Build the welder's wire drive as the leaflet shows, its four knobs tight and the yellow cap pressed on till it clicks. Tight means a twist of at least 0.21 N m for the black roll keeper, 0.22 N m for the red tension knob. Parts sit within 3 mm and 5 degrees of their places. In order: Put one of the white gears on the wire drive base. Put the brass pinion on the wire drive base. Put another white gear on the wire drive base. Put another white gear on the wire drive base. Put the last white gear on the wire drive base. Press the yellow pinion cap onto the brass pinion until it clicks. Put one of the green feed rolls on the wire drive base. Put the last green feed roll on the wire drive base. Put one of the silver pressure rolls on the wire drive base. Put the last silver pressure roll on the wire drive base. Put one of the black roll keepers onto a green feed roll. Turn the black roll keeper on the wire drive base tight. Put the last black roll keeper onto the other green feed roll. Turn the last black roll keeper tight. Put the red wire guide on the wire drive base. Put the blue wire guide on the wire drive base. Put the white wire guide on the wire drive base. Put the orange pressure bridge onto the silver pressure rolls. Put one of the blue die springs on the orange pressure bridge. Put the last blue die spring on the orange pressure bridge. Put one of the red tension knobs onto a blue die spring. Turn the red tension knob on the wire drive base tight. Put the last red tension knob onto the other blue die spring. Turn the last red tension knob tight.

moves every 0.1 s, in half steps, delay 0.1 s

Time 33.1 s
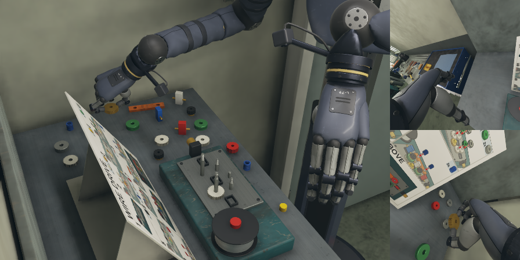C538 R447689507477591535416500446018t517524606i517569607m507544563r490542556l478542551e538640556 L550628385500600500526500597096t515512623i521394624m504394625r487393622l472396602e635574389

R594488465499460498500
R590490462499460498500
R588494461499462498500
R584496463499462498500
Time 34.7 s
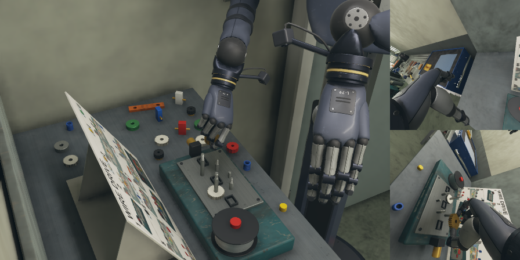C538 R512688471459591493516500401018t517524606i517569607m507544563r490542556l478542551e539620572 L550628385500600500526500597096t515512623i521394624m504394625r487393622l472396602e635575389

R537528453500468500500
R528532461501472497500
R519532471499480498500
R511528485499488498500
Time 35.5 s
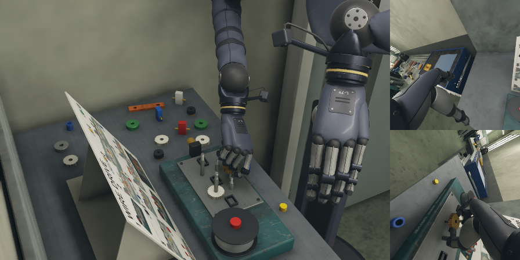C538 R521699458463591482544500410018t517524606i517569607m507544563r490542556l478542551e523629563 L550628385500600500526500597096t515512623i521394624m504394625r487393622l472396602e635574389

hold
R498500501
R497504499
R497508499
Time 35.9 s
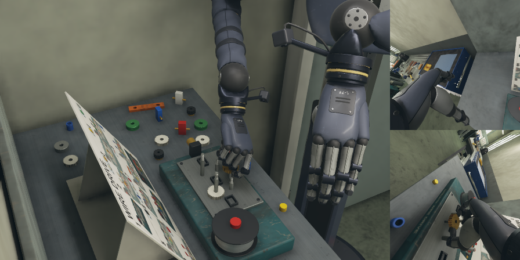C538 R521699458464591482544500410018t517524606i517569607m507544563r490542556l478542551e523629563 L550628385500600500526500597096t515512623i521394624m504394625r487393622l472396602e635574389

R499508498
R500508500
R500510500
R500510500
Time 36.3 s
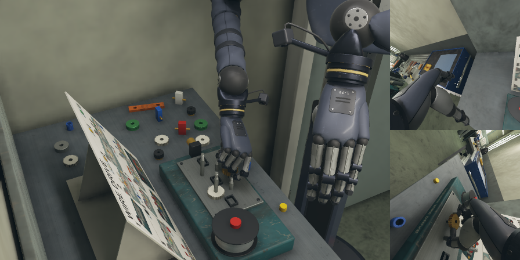C538 R521701458464591482544500410018t517524606i517569607m507544563r490542556l478542551e522630562 L550628385500600500526500597096t515512623i521394624m504394625r487393622l472396602e635574389

R500510500
R501510502
R501510502t499507498m500501500r500501500
R500510500
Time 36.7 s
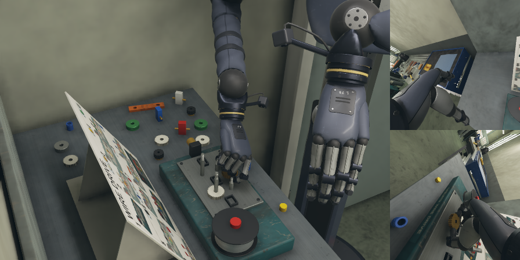C538 R521703458464591482544500410018t517524606i517569607m507544563r490542556l478542551e523630562 L550628385500600500526500597096t515512623i521394624m504394625r487393622l472396602e635574389

R500510500
R500508500t500503499i501495499
Rt501500500i500499500m500499500r500499500
Rt500498500i500501500
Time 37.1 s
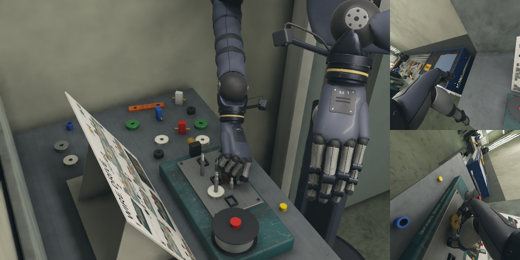C538 R521705458464591482544500410019t516523607i517570607m507545563r490543556l478542551e523631561 L550628385500600500526500597096t515512623i521394624m504394625r487393622l472396602e635574389

Rt500497500i500502499
Rt499496500i500503499
Rt499497500
hold
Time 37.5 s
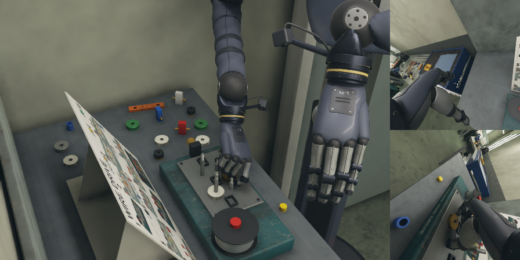C538 R521705458464591482544500410024t517520607i517573607m507544563r490542556l478542551e523631561 L550628385500600500526500597096t515512623i521394624m504394625r487393622l472396602e635574389

hold
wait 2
R500482500
R500460500t500500499
R500446500
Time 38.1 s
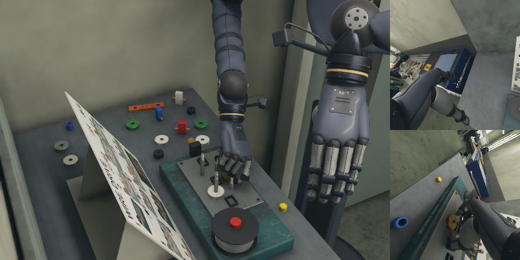C538 R521702458464591482544500410025t516519607i517574607m507544563r490542556l478542551e523631562 L550628385500600500526500597096t515512623i521394624m504394625r487393622l472396602e635574389

R500444500m500500503r500499502l500499502
R500454500m500499506r500499504l500499503
R500470500t500500501i499501501l501498506
R500484500m500500506r500499506l500499504
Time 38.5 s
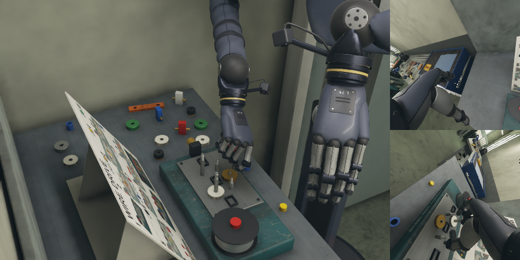C538 R521692458464591482544500410025t516519606i517574607m507544567r490541559l478541553e521627564 L550628385500600500526500597096t515512623i521394624m504394625r487393622l472396602e635574389

Rm499500506l500500502
Rr500500504l500500502
Rr500500502
Rm500500501
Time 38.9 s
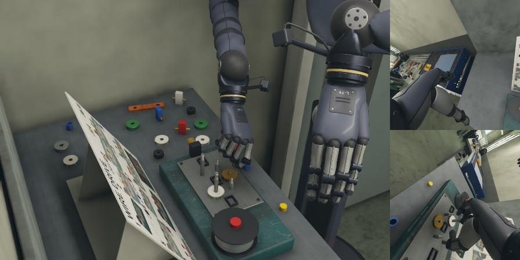C538 R521691458464591482544500410025t516519607i516575608m506543574r490540564l478540557e520626564 L550628385500600500526500597096t515512623i521394624m504394625r487393622l472396602e635574389

Rt500499504i500503506m500500505r500500501l501500501
Rt502491512i501513514m499505523
Rt501480516i503523516m499528544
Rt498473511i505525509m501552543l500499501
Rt500479504i503515502m501552526
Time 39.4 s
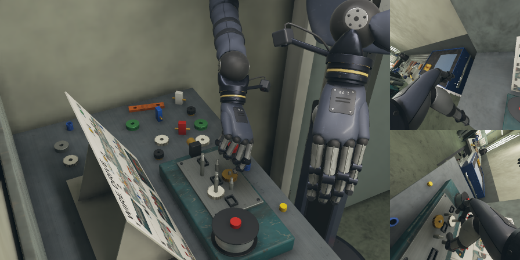C538 R521691458464591482544500410044t518510619i517590622m505548599r490540566l479540558e520626564 L550628385500600500526500597096t515512623i521394624m504394625r487393622l472396602e635574389

Rt499488500i504504500m501536507
Rt499496500i503502500m500518501l500500501
Rt498498500m500508500
hold
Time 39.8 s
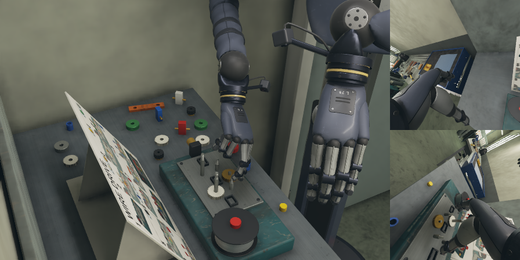C538 R521691458464591482544500410096t517488623i522604625m506601626r490540566l479539559e520626564 L550628385500600500526500597096t515512623i521394624m504394625r487393622l472396602e635574389

Rt500502500i501495501m500498499
R488492498500504500500t500511501i500488501m500489499
R471482498500508500500t500516502i500487501m500488500
R450474498501514497500t500515501i500489500m500487500
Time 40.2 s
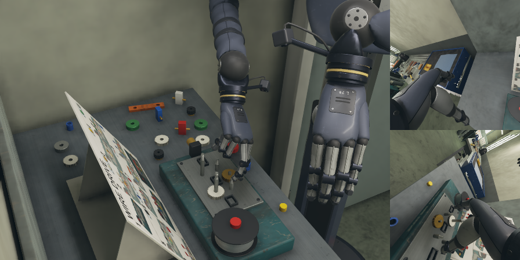C538 R521691458464591483544500410096t515489623i524602625m506605625r490540566l478539560e520626564 L550628385500600500526500597096t515512623i521394624m504394625r487393622l472396602e635574389

R431472499501520497500t500513500i500489500m500487500
R415470501502528495500t500510500i500490500m500488500e487494499
R403468506502536495500t500504500i500498500m499498500e493498498
R406468513502538493500t500509500i500496500m500496500r500500498l501500498e496496500
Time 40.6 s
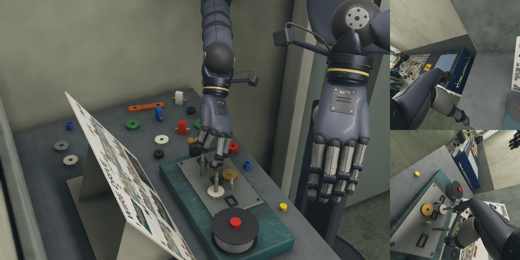C538 R507684458464593489530500404060t515509624i523584626m506585625r490540566l478539560e516624564 L550628385500600500526500597096t515512623i521394624m504394625r487393622l472396602e635574389

R413470519502538493500t500499500i501500500m500499500r500500501l501500500e499496503
R420472527500538494500t500505500i500496500m500496500r500500499l500500499e504496505
R429474532500538494500t500498500i500499500r500500501l500500501e511498506
R435474536500538494500m500499500e529512502
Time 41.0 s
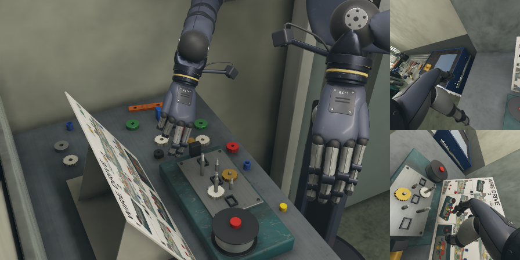C538 R488678462468595499502500400054t515513625i524582626m506582625r490540565l479539559e515623564 L550628385500600500526500597096t515512623i521394624m504394625r487393622l472396602e635574389

R438476539500538494500e549532494
R442482544499538492500e556542489
R448484548499538492500e544528491
R450488552497536493500e541526488
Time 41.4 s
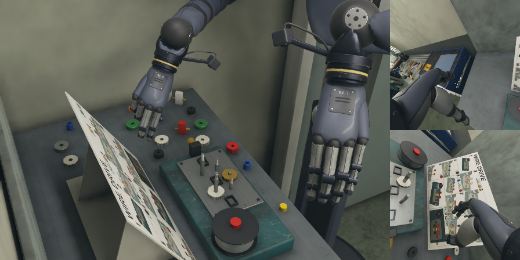C538 R474673471474596507474500403054t515513625i524581626m506581625r490540566l479539560e524628564 L550628385500600500526500597096t515512623i521394624m504394625r487393622l472396602e635574389

R450492554496536491500e540530486
R449500557496536489500
R445508556494536490500
R435524554492534490500
